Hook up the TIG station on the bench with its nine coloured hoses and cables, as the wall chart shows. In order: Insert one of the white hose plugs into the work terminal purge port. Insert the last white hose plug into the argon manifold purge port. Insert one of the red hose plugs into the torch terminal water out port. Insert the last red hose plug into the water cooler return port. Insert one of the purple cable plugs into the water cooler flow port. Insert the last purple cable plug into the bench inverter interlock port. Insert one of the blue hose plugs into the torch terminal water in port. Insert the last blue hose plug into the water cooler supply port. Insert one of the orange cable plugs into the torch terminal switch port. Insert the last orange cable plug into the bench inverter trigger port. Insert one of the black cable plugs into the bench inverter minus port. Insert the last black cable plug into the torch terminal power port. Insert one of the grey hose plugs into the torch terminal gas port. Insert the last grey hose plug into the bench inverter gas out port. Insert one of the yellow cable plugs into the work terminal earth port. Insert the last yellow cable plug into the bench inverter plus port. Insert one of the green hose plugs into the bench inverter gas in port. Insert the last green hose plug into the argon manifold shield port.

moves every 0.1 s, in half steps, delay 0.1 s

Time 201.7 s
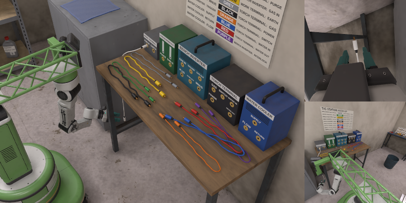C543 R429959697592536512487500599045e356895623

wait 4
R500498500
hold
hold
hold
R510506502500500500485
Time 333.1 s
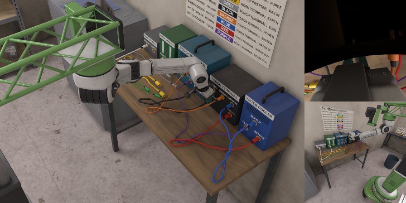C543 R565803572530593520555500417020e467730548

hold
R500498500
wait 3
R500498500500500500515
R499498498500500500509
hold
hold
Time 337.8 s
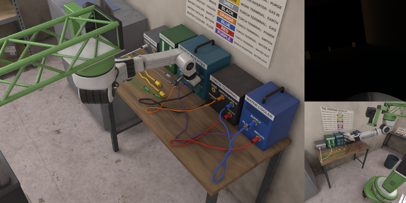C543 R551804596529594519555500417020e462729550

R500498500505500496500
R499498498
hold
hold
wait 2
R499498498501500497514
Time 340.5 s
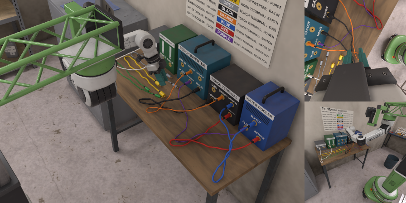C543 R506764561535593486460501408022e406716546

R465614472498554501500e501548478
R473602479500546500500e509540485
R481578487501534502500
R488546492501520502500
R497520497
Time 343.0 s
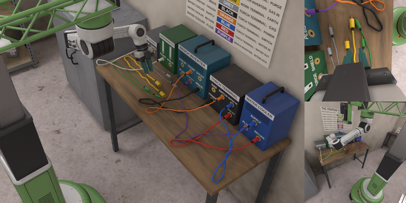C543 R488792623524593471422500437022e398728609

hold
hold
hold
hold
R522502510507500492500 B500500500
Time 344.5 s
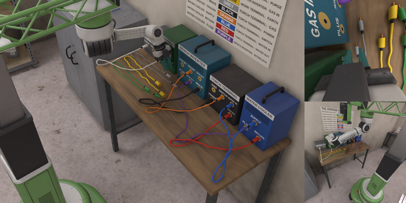C543 R516801640534592481423516438022e423732617

hold
hold
hold
R497500499
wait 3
R497526503503500497503
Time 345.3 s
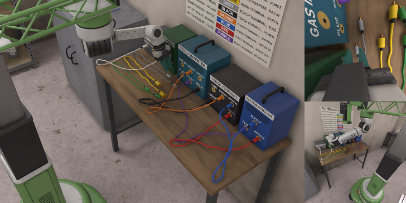C543 R516801640534592482423516438022e422732617

R494550507506502493500
R494552507504502494500
R498540505503500497496
R502532504
R503526503500500500500
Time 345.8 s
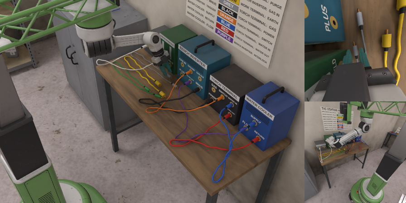C543 R515811641537591484423521439025e422738613

R503516501500500500505
R502506499500500500514
R500498500
R500498500500500500480
hold
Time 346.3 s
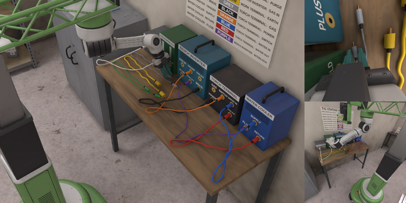C543 R516814642537591484423520439024e424740612

hold
hold
hold
hold
hold
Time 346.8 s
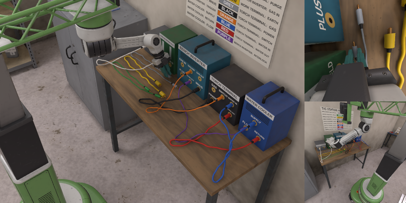C543 R516814642537591484423520439015e424740612

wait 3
R498470492500496500500e486484509
R500438480498490501500e471472513
R499416459497478503500
R500408434495466504500
R502406418495460504500
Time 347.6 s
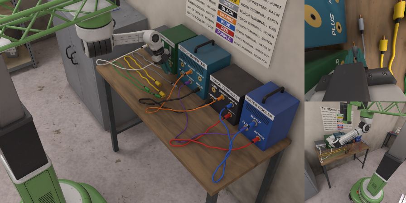C543 R516803637538592486429519433014e418735614

R504410412493458503500
R509418405493458503500
R515428398493458503500
R522440391495458503500
R523448388495456503500
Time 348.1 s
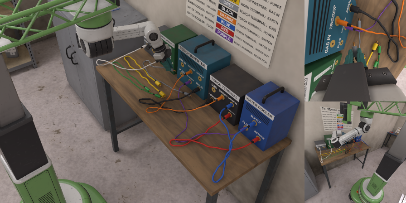C543 R517781614538592497458514410014e412731614

R525452387493456503500e569514510
R529454387492456502500
R536464387492454502500
R546474390494450501500
R561494403493446499500e644534473
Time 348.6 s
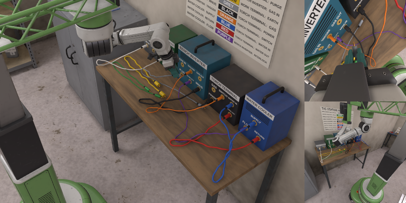C543 R524769587537593506493509401014e432737616

R576518421493446499500e638514474
R587546449493450499500e612514466
R594564474494454496500e585524454
R592566495494462496500
R585556507497472497500
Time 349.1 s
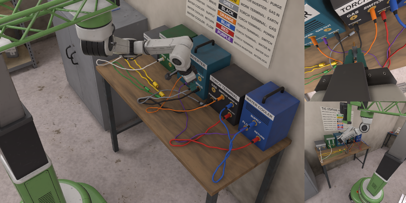C543 R543774567532593516539503408014e465743607

R567538517497482497500
R549522521
R525508517499498498500
R508502507
hold
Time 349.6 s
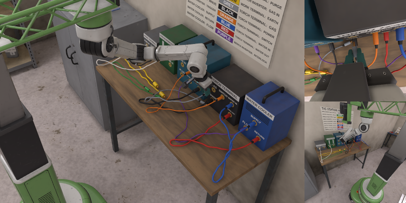C543 R561785569529594520555500417014e474745601

hold
R500498500
hold
hold
R506498504
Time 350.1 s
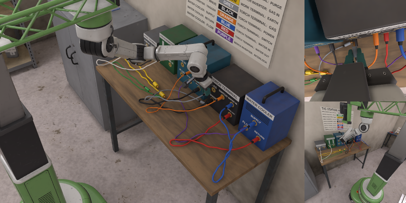C543 R561785569530593520555500417014e474745601

R512498508
R515498509
R515500509
R515500509
R516498510
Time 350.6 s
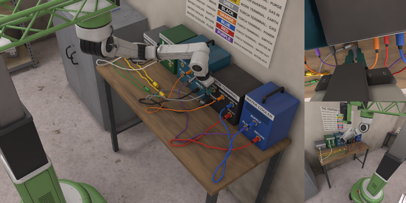C543 R564785571530593520555500417014e475744601

R518498511
R518500511501498497500e511490504
R516500510
hold
R510498507
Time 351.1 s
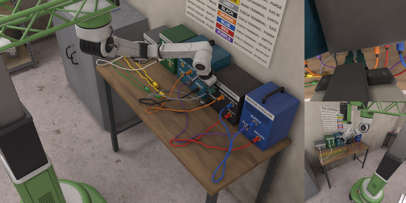C543 R567785573529594519556500417014e478742601

hold
hold
R503498503
R497498499
hold
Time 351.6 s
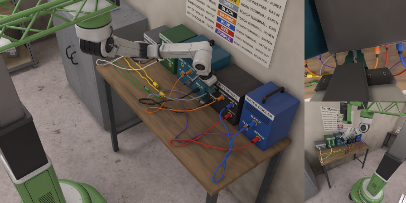C543 R567785573529594520556500417014e478742601

R497498497
hold
hold
R500498500
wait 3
R499500498500500500515
R499500498500500500509
hold
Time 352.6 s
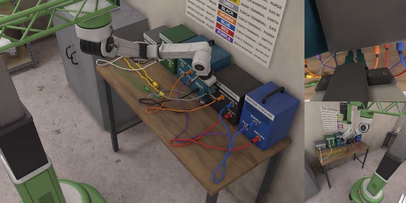C543 R567785573530593520556500417014e477743601

hold
R498498501
hold
R495492498
R480472490
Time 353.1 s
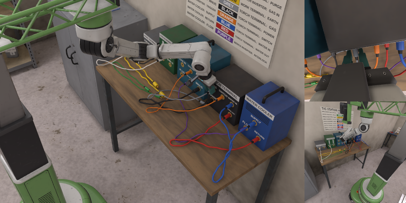C543 R566785573530593520556500417023e477743601

R454460486500504500495
R422464494499512503500
R399478511496518506500e418504533
R394490533495522509500e399500538
R400498555495524509500e390492538
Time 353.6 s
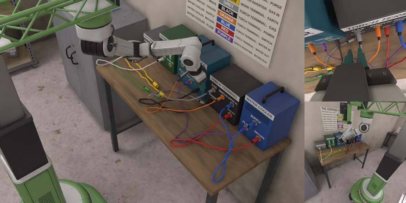C543 R551777572530594517549500413018e466744606

R414502575496526511500
R426502592496526511500
R433502599498524510500
R439504601498524510500
R441514600498526510500e423466516
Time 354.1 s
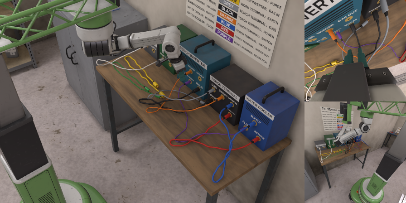C543 R529777592525596508529500404018e438739614

R448536588498526510500e437476507
R464570561498526510500e463496495
R479598532498526510500e488516488
R490608511500524509500e502524486
R495596498501518506500
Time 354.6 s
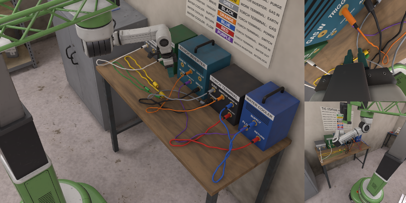C543 R518791611517599500505499400018e425736615

R499564487502510504500
R499534483
R499512489
R500502496
hold
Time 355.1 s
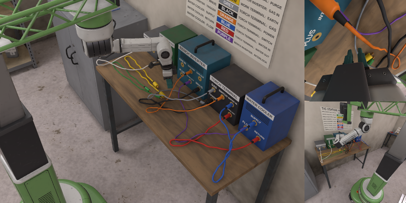C543 R517807609514599499496500400018e427741612

hold
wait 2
R499510498500490500506
R499522498500480500500
R499528498500480500500
R499528498500486500500
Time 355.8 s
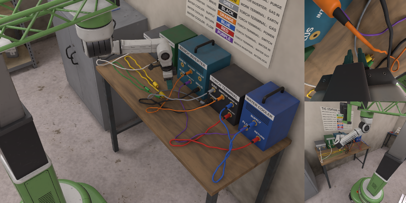C543 R517809609514599500503500400018e426743610

R499530498500492500506
R499526498500498500496
R500516500
hold
R500500500500500500507
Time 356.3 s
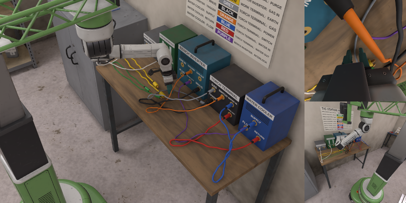C543 R517816608514599501510500400024e427747607

R499498498500500500480
hold
R500500500
hold
hold
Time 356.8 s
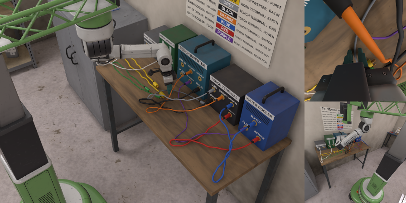C543 R517816608514599501510500400020e427747607

hold
hold
hold
hold
hold
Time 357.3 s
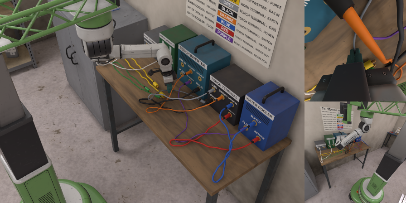C543 R517816608514599501510500400005e427747607

hold
hold
R502498499
hold
hold
R500500500
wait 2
R488474508
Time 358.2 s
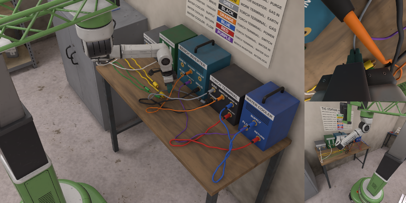C543 R517816608514599501510500400005e427747607

R476452520
R457452535500496500500
R444470546500492500500
R435484554500488500500e439480497
R430494554500488500500e440480495
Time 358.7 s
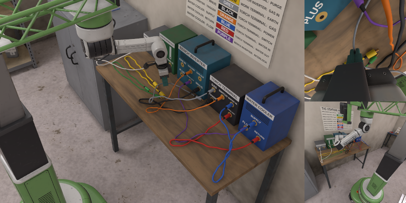C543 R511808614514599502511500401005e418743609

R426500545500488500500
R421500534500488500500
R418498514501488502500
R414500496501488502500
R415500482500488500500
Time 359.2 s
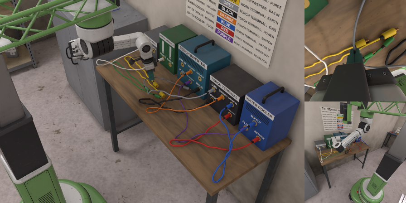C543 R489807625514599504524500403005e401739604

R416500475498488501500
R417500472498488501500
R419502473498488501500
R438514480500492500500
R461524487500496500500
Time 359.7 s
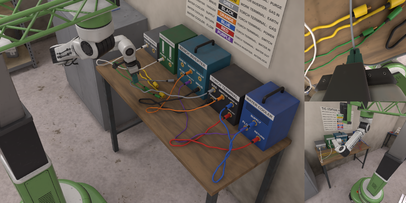C543 R467807619513599505535500406005e381737590

R481518493
hold
hold
hold
hold
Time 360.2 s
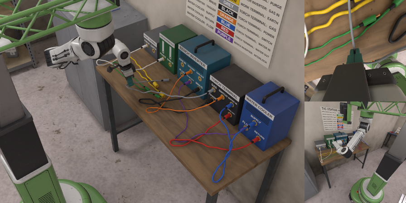C543 R462810617513599505536500407005e378737585

R500500500500500500515
R500500500500500500508
hold
hold
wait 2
R500484500
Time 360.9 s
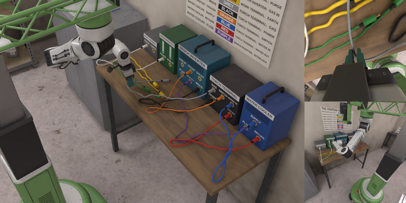C543 R462810617513599505537500407013e378737585

R500458500
R524450504502504495509
R568466515504508489500
R602484526505508487500
R615494529505510487500
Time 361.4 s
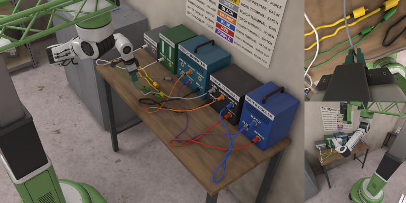C543 R471802619518598506533500406015e380736589

R615496530505510487500
R617498530506510484500e578518545
R615498529506510484500
R608498529504508485500
R592500523504506489500
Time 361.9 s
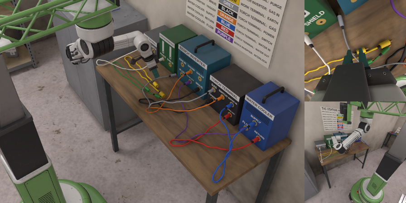C543 R498802627530595508525500403022e401742602

R567500517
R540498510501500497500
R518498505501500497500
hold
hold
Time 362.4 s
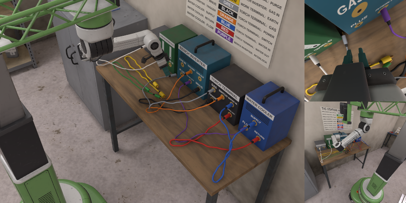C543 R514801631535593508523500403022e413743606

R509516520500488500504
R519530542500476500500
R524538546500472500500
R518536540500476500500
R514532526500486500504
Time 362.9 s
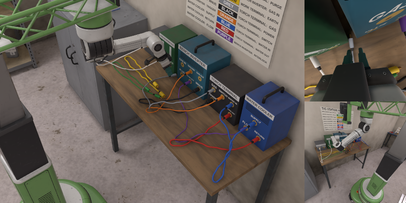C543 R518808638533593513537500407026e418746606

R509528514502494499497
R505526506
R503524503e508502498
R501514502500500500507
hold
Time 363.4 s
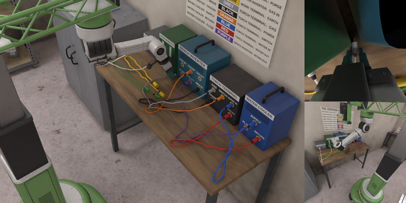C543 R520815641533593515542500409025e423748605

R500500500
R500500500500500500477
hold
hold
hold
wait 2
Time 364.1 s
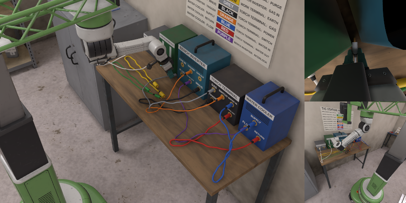C543 R520815641533593515542500409016e423748605

hold
hold
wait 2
R478498490
R459498477
R470496463
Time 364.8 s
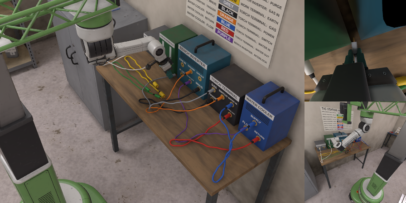C543 R517815640533593515542500409014e421748605

R498498457
R519502460
R524502471500500500514
R519500484500500500509
hold
